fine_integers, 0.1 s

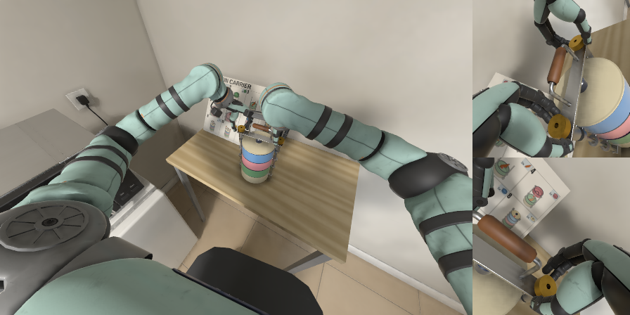R 501 31 235, 1 -1 -100, 95 -30 1, 30, tips 12 18 104, 20 61 105, 5 61 105. L 519 173 233, 0 0 -100, -65 76 0, 31, tips 13 -18 105, 20 -61 106, 5 -61 105. Base. Head 20 47. Camera 85 29 593, 61 23 -76, 34 -94 -1
50062,3131,23455,25267,18500,8,2992,1209,1832,10440,2017,6068,10511,523,6102,10541,51864,17276,23306,-10836,29452,52,3088,1291,-1751,10482,2024,-6126,10581,545,-6072,10509,0,0,0,3486,8237

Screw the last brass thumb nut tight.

50043,3108,23497,21670,22608,12,3028,1218,1803,10442,2014,6014,10507,526,6094,10545,51792,17340,23335,-15676,27209,52,3108,1266,-1729,10482,2024,-6183,10583,540,-6028,10501,9,8,-2,3473,8235
